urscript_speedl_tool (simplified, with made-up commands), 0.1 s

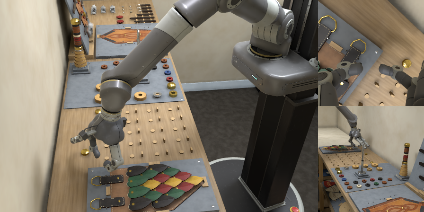R -172 805 807, -22 97 -8, -66 -8 74, 33, tips 0 -29 158, 30 121 160, 0 27 160, -30 125 157. Base. Camera 861, 1 59 81, 100 -2 0

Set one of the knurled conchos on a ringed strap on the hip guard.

speedl(in_tool([-0.036, 0.102, 0.001, 0.22, 0.04, -1.73]), a=5)
rq_move(200)
set_thumb([0.000, 0.000, 0.000])
set_index([0.000, -0.003, 0.012])
set_middle([0.000, 0.000, 0.000])
set_ring([0.000, 0.000, 0.000])
set_base([0.000, 0.000, 0.00])
